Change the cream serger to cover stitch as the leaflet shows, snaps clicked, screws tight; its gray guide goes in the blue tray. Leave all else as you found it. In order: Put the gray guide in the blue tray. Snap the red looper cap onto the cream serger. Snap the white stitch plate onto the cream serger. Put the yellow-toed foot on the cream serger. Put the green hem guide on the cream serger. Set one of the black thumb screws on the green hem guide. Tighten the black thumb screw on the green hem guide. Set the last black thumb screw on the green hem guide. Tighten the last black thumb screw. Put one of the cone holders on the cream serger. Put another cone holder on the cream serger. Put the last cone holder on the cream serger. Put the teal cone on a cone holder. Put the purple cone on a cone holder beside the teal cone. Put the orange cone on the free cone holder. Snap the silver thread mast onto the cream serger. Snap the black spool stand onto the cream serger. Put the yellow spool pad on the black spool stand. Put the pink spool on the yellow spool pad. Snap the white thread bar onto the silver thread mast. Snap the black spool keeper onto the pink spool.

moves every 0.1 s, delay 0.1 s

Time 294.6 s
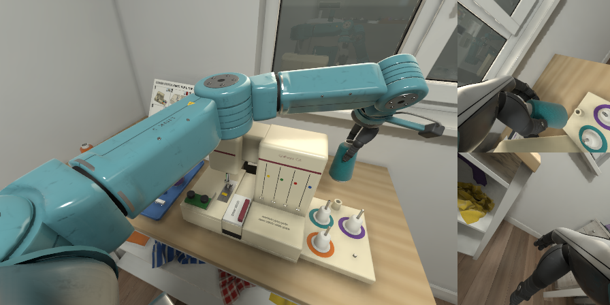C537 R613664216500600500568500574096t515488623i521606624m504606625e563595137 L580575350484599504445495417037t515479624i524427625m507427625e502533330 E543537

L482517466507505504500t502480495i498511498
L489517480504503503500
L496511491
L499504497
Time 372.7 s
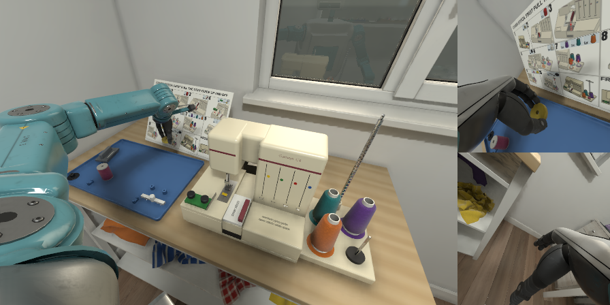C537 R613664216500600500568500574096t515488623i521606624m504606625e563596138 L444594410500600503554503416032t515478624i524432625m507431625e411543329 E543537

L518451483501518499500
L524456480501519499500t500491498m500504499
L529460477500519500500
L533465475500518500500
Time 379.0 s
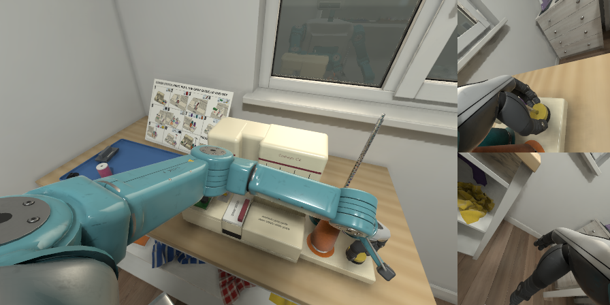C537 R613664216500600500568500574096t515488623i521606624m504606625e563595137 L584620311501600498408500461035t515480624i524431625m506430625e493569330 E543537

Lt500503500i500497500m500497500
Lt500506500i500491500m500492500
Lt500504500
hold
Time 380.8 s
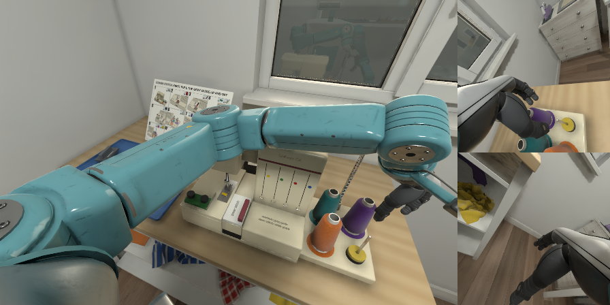C537 R613664216500600500568500574096t515488623i521606624m504606625e563595138 L583574311496600502407497462051t515486624i524420625m506420625e499542333 E543537

L475454512502495502500
L466462517502493501500e478477511
L459469520501492501500
L454477522501491501500
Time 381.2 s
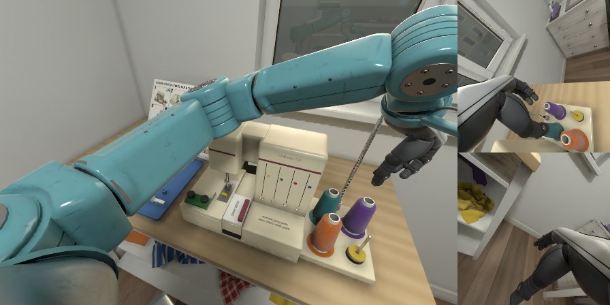C537 R613664216500600500568500574096t515488623i521606624m504606625e563595138 L572555317494600504411496455051t515486624i524420625m506420625e491533337 E543537

L452484523502490501500e463491514
L451489524502489500500e455487513
L450493524501488500500e452489511
L449496524501488500500e450492508
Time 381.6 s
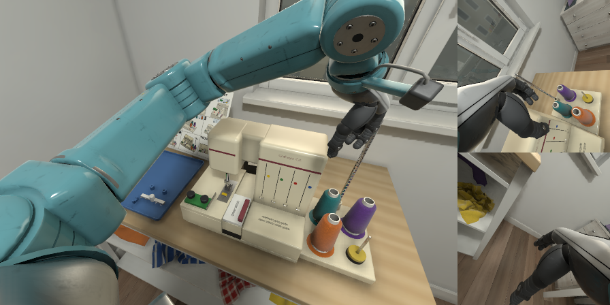C537 R613664216500600500568500574096t515488623i521606624m504606625e563595138 L551549327493600506418498442051t515486624i524420625m506420625e472529343 E543537

L449500524501489501500e449493504
L449501524501489501500e449497501
L449502524501489500500
L449505524501489500500
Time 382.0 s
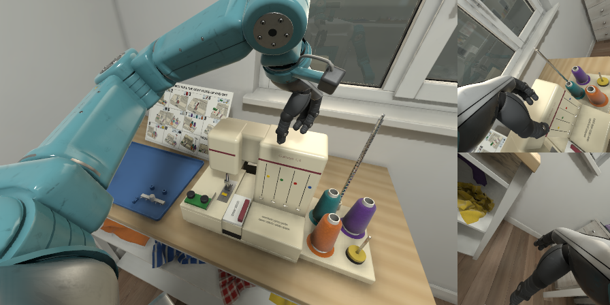C537 R613664216500600500568500574096t515488623i521606624m504606625e563595138 L532548336493600506428499431051t515486624i524420625m506420625e455527344 E543537

L450506524502489501500
L450506524502488501500
L450506524501488500500
L449506523501489500500
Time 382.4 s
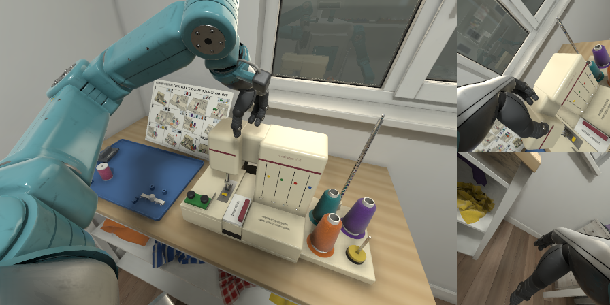C537 R613664216500600500568500574096t515488623i521606624m504606625e563595138 L507551348492599507442501418051t515486624i524420625m506420625e429533339 E543537

L449508523501489501500
L450509523501489501500
L450510522501489500500
L450511521501488500500
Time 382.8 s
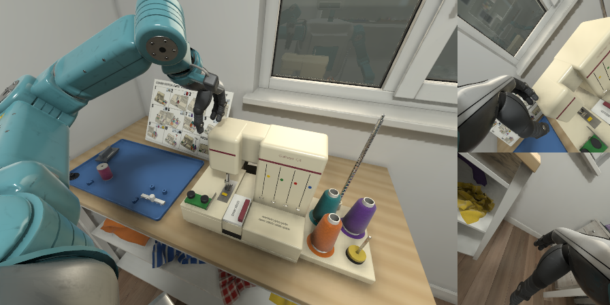C537 R613664216500600500568500574096t515488623i521606624m504606625e563595138 L488554356491599507454502411051t515486624i524420625m506420625e415536332 E543537

L449513521501488500500
L450515521501489500500
L450516520501489500500e472507467
L450518519501488499500e477507468
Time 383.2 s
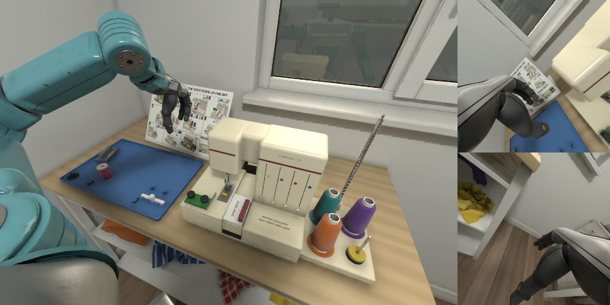C537 R613664216500600500568500574096t515488623i521606624m504606625e563595138 L467559366490599507470503405051t515486624i524420625m506420625e399538317 E543537

L451519518500488499500e480503469
L450521518500489499500e484500471
L451522517500489499500e486501473
L451523516500488499500e489502477
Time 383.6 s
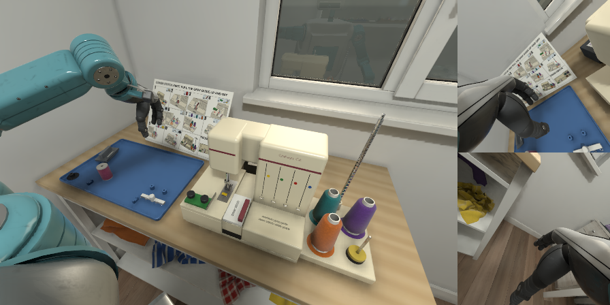C537 R613664216500600500568500574096t515488623i521606624m504606625e563595137 L443568374491599505489504401051t515486624i524420625m506420625e389540301 E543537

L452525515500488499500e492502481
L453527515501489499500e494502484
L454528514500489498500e495503487
L454529513500489498500
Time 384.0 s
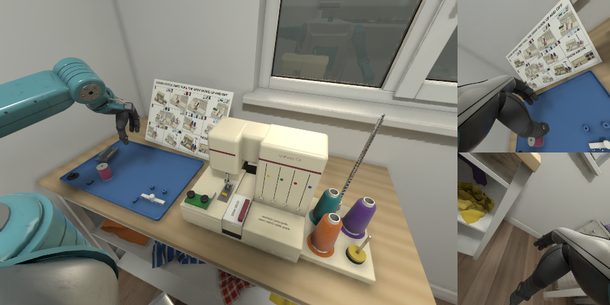C537 R613664216500600500568500574096t515488623i521606624m504606625e563595138 L422580381492600503506503400051t515486624i524420625m506420625e386541294 E543537

L454531512500489498500
L455532511500490498500
L456533510500490498500
L457534509500489497500e501507502
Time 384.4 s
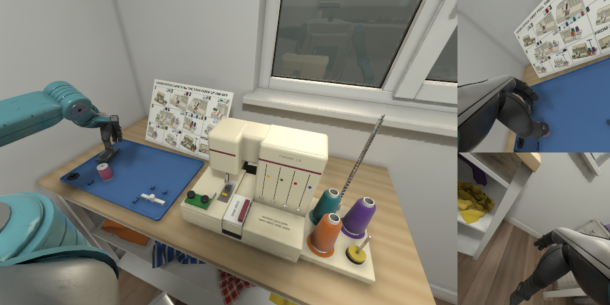C537 R613664216500600500568500574096t515488623i521606624m504606625e563596138 L403593386495600501521502402051t515486624i524420625m506420625e386542293 E543537

L459535508500490497500e502509505
L464531507500491498500
L473524505501493498500
L484515503501496499500
